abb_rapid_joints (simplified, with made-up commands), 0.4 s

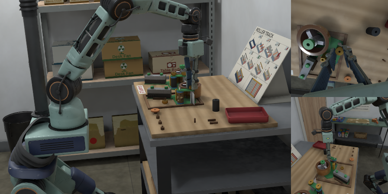R joints 18 33 48 87 -26 72 -172, 536 132 106, 1 -1 -100, 43 -90 1, 23. Torso joints 219. Base. Camera 159 -1558 614, 10 95 -31, 99 -12 -5
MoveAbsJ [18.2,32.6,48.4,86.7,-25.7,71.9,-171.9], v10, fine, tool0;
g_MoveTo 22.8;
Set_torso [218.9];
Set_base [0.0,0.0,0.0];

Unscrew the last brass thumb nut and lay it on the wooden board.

MoveAbsJ [18.5,32.8,48.7,86.5,-25.6,72.0,-172.5], v10, fine, tool0;
g_MoveTo 33.0;
Set_base [-0.1,-0.1,0.0];
